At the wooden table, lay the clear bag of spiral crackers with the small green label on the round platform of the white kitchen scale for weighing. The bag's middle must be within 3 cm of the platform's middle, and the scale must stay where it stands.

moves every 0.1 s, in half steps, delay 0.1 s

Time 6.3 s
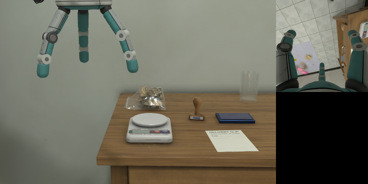C514 R482525391500600500575500567142t500418647i571541647m429541647e460464403

hold
R500504500
R500512500e500514500
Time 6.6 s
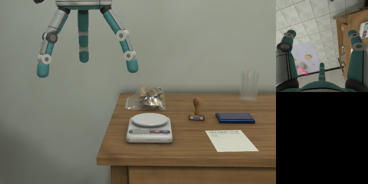C514 R482525391500600500575500567142t500418647i571541647m429541647e460464403

R500526500e500526500
R500540500e500538500
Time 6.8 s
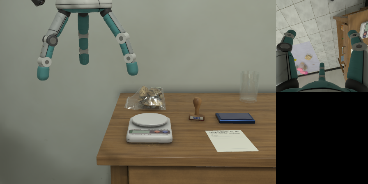C514 R482528391500600500575500567142t500418647i571541647m429541647e460466403

R500550500e500544500
R500558500e500546500
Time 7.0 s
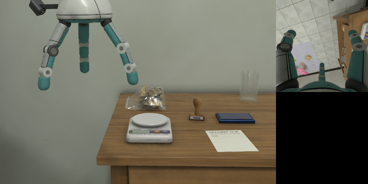C514 R482533391500600500575500567142t500418647i571541647m429541647e460471403

R500558500e500544500
R500558500e500544500
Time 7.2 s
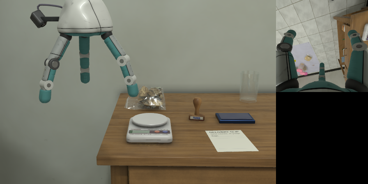C514 R482538391500600500575500567142t500418647i571541647m429541647e460476403

R500558500e500544500
R500558500e500544500
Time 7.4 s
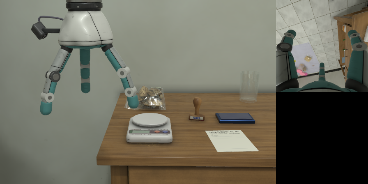C514 R482543391500600500575500567142t500418647i571541647m429541647e460481403

R500556500e500544500
R500556500e500544500
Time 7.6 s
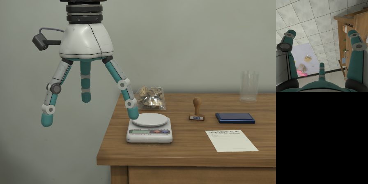C514 R482548391500600500575500567142t500418647i571541647m429541647e460486403

R500558500e500544500
R500556500e500544500
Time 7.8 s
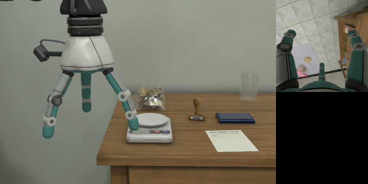C514 R482553391500600500575500567142t500418647i571541647m429541647e460491403

R500556500e500544500
R500552500e500544500
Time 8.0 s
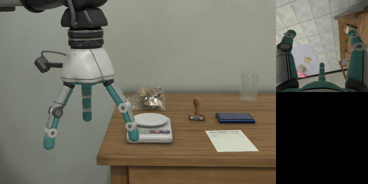C514 R482558391500600500575500567142t500418647i571541647m429541647e460496403

R500540500e500542500
R500524500e500524500
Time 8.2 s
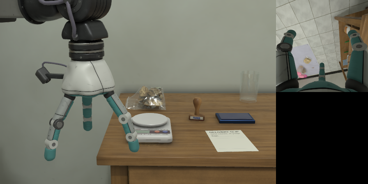C514 R482563391500600500575500567142t500418647i571541647m429541647e460501403

hold
hold
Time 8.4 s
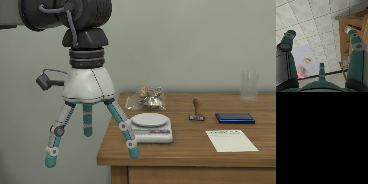C514 R482564391500600500575500567142t500418647i571541647m429541647e460502403

R505498523
R511500550500498500500
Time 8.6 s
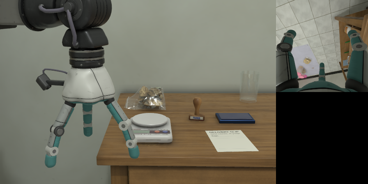C514 R483563393500600500575500567142t500418647i571541647m429541647e460502405

R516500578500496500500
R520500598500494500500
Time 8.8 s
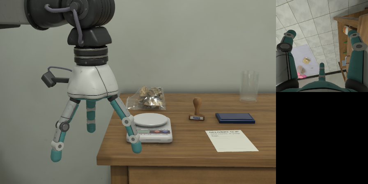C514 R484563401500600500574500568142t500418647i571541647m429541647e461502411

R523500610500494500500
R524500611500494500500
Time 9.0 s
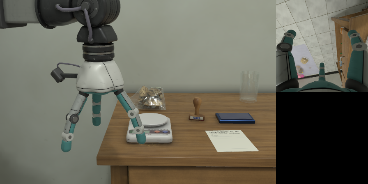C514 R487563413500600499572501569142t500418647i571541647m429541647e463502422

R523500610501494499500
R523500610503494500500
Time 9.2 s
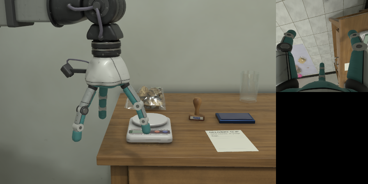C514 R489563425500600499570501571142t500418647i571541647m429541647e465502432

R523500610
R524500608500496500500
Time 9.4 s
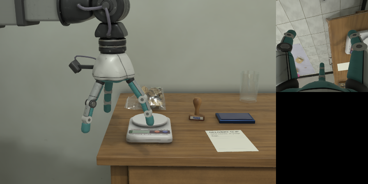C514 R492563437500600500569500572142t500418647i571541647m429541647e467502441

R524500608500494500500
R523500610501494499500
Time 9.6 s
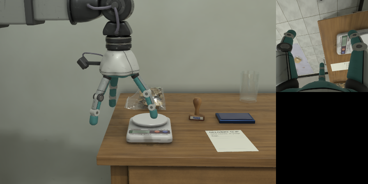C514 R494563449500600499568501574142t500418647i571541647m429541647e469502451

R523500610503494500500
R523500610503494500500
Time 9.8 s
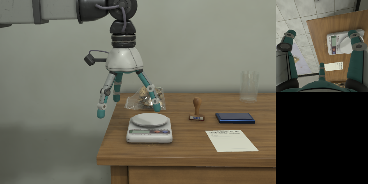C514 R497563461500600499566501575142t500418647i571541647m429541647e472502461

R524500608501494499500
R524500608500494500500
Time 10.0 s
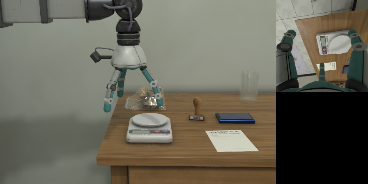C514 R500563473500600499564500576142t500418647i571541647m429541647e474502471

R523500610501494501500
R524500608503494500500
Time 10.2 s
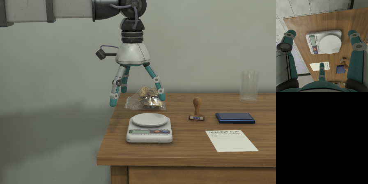C514 R502563485500600499563501578142t500418647i571541647m429541647e477502481

R524500608501494499500
R523500610500494500500
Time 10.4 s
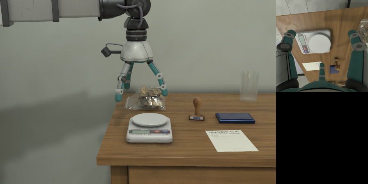C514 R505563496500600500561500579142t500418647i571541647m429541647e480502491

R523500610
R524500608503496500500
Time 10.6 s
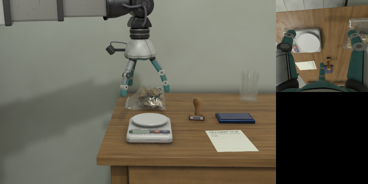C514 R507563509500600499560501580142t500418647i571541647m429541647e483502502

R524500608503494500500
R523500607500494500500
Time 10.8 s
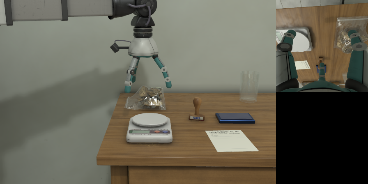C514 R510563520500600500558500581142t500418647i571541647m429541647e486502512

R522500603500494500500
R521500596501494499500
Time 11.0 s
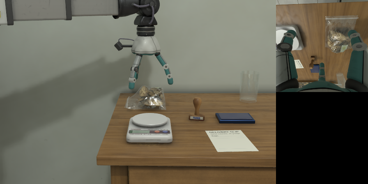C514 R512563532500600499556501583142t500418647i571541647m429541647e489502522

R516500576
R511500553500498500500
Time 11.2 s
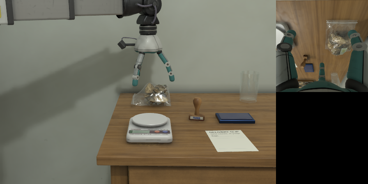C514 R514564541500600500555500584142t500418647i571541647m429541647e491502530

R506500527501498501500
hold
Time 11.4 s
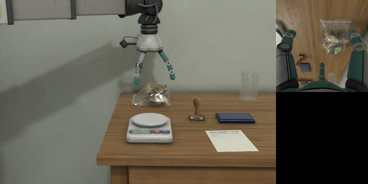C514 R515564544500600500554500584142t500418647i571541647m429541647e492502533

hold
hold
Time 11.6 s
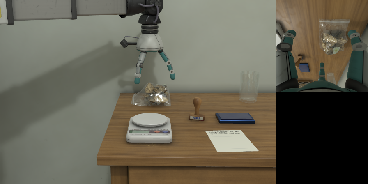C514 R515563544500600500554500584142t500418647i571541647m429541647e492502533

R513500523
R527500546
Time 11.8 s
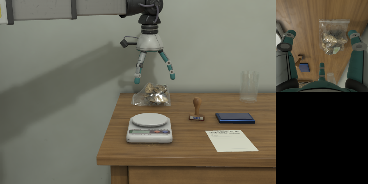C514 R516563546500600500554500584142t500418647i571541647m429541647e493502535

R532500555
R527500546
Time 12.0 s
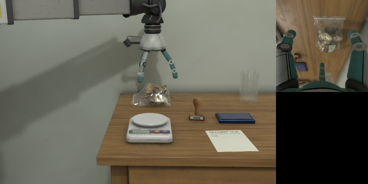C514 R519564552500600500554500584142t500418647i571541647m429541647e497502540

R515500527
hold
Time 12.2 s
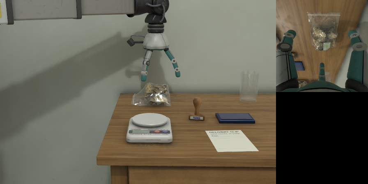C514 R521564556500600500554500584142t500418647i571541647m429541647e499502544

hold
hold
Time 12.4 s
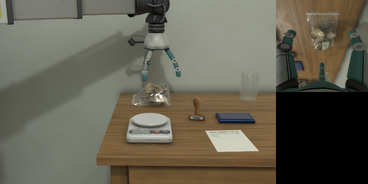C514 R521563555500600500554500584142t500418647i571541647m429541647e499502544

R500510500e499510501
R500524500e499526501
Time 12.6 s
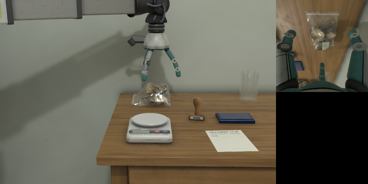C514 R521564555500600500554500584142t500418647i571541647m429541647e499503544

R500542500e499538501
R500552500e499544501
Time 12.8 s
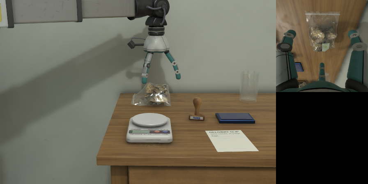C514 R521568556500600500554500584142t500418647i571541647m429541647e499507544

R500558500e499546501
R500556500e500544500
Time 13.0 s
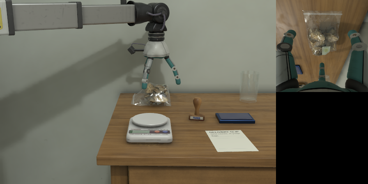C514 R521573556500600500554500584142t500418647i571541647m429541647e499512544

R500556500e500544500
R500554500e500544500
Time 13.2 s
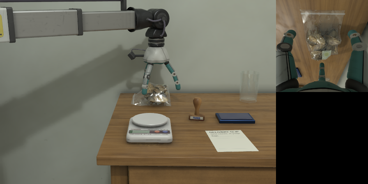C514 R521578556500600500554500584142t500418647i571541647m429541647e499517544

R500544500e500544500
R500528500e500528500
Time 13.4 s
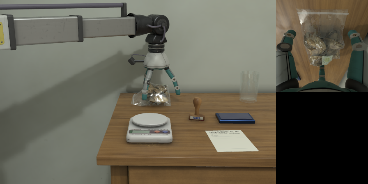C514 R521583556500600500554500584142t500418647i571541647m429541647e499522544

hold
hold
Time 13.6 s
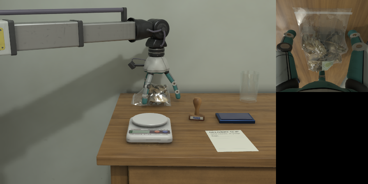C514 R521585556500600500554500584142t500418647i571541647m429541647e499523544

hold
hold
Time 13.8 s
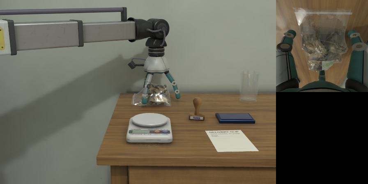C514 R521584556500600500554500584142t500420647i570540647m430540647e499523544

Rt500501500
Rt500504500i497498500m503498500
Rt500507500i494496500m506496500
Rt500510500i491495500m509495500
Rt500511500i491495500m509495500
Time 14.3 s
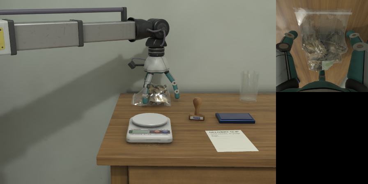C514 R521584556500600500554500584134t500425647i565537647m435537647e499523544

Rt500509500i490495500m509495500
Rt500507500i490494500m509495500
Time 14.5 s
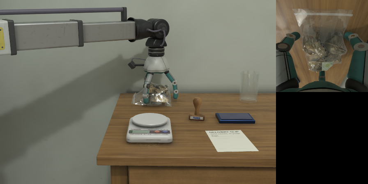C514 R521584556500600500554500584122t500431647i560535647m441534647e499523544

Rt500506500i490494500m509495500
Rt500506500i491494500m508495500
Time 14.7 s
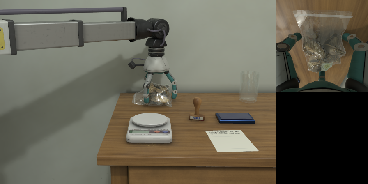C514 R521584556500600500554500584113t500434647i555533647m445531647e499523544

Rt500507500i496497500m503498500
Rt500508500i496497500m504498500
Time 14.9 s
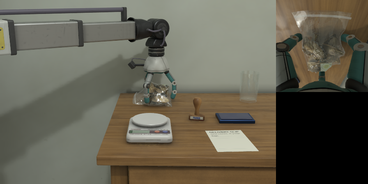C514 R521584556500600500554500584107t500437647i553531646m448530647e499523544

Rt500503500i499499500m501500500
Ri493495500m507497500
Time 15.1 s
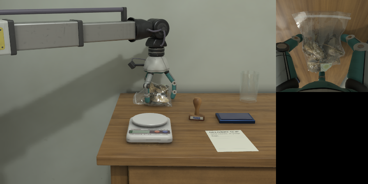C514 R521584556500600500554500584105t500440647i553531646m448530647e499523544

Rt500504501i487492501m512494500
Rt500508500i484490500m515492499
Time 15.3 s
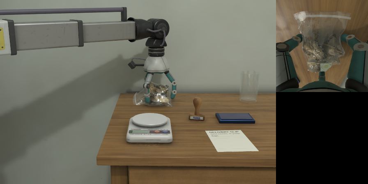C514 R521584556500600500554500584102t500439647i551529646m451528647e499523544

Rt500510500i485491499m514492499
Rt500510500i487492499m512494499
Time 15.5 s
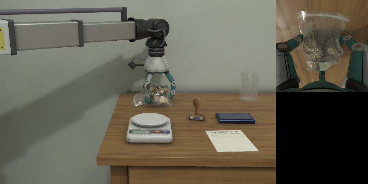C514 R521584556500600500554500584089t500443647i544525647m457524646e499523544

Rt500508500i491495499m508496499
Ri494497500m505498500
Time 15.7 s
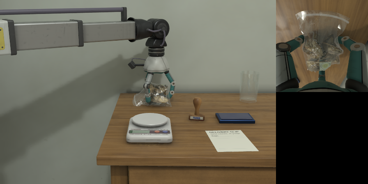C514 R521584556500600500554500584082t500445647i541524647m460523646e499523544

Ri496498500m503498500
R500498500m502499500
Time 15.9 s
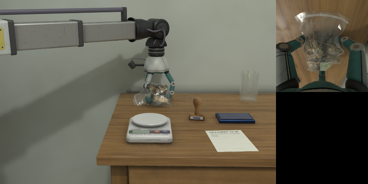C514 R521584556500600500554500584082t500446647i541524647m460523646e499523544

R500490500t500503500i497497500m502499500e499490499
R499474499i498498500m501499500e499476499
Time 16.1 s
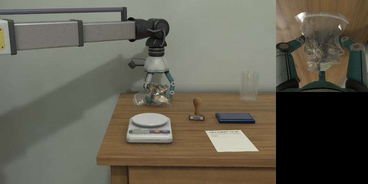C514 R521584556500600500554500584083t500446647i541525647m460523647e499522544

R499458499t500502500e499462499
R500448500m501499500e500456500
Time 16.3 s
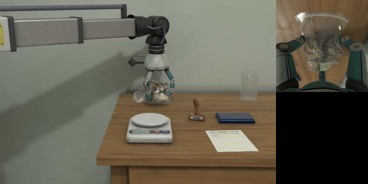C514 R521579556500600500554500584084t500446647i542525647m459523647e499518544

R500446500e500454500
R500450500i498498500e499456501
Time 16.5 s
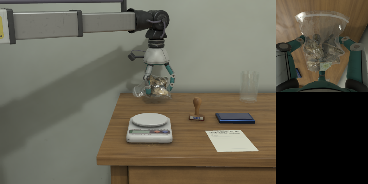C514 R521574556500600500554500584085t500446647i542525647m459523647e499513544

R500460500t500502500m501499500e499462501
R500478500
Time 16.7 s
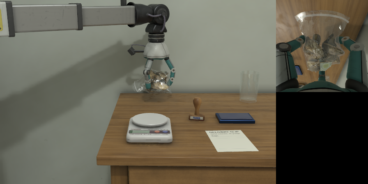C514 R521570556500600500554500584085t500446647i543526647m459524647e499508544

hold
hold
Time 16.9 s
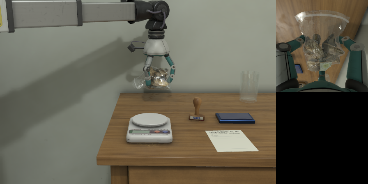C514 R521569556500600500554500584086t500445647i543526647m458524647e499507544

hold
hold
hold
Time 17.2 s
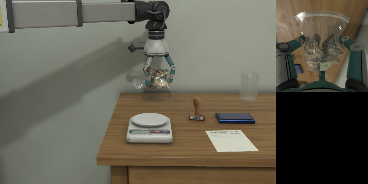C514 R521569556500600500554500584086t500445647i543526647m458524647e499508544

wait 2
R498500477m502500500
R498500450
R494500421
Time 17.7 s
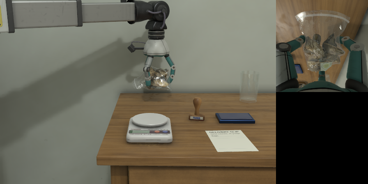C514 R521569552500600500554500584086t500445647i543526647m458524647e499508539

R492500403
R491500394
